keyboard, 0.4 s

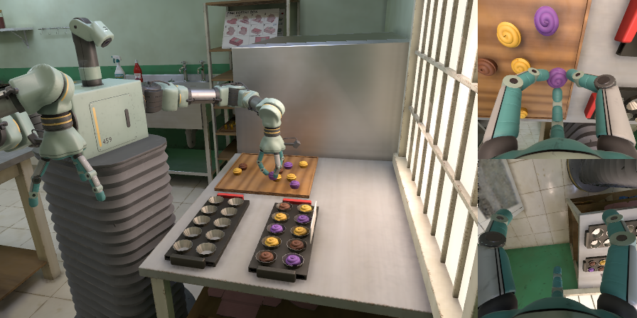R -399 344 758, 0 100 0, 81 0 59, 142, tips 0 -82 147, 71 41 147, -71 41 147. L 102 546 1284, 0 100 0, 29 0 -96, 32, tips 0 25 146, 20 -12 146, -20 -12 146. Base. Camera 623, -2 35 94, 100 5 0

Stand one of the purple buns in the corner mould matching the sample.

L> a46 r5 s85 x15
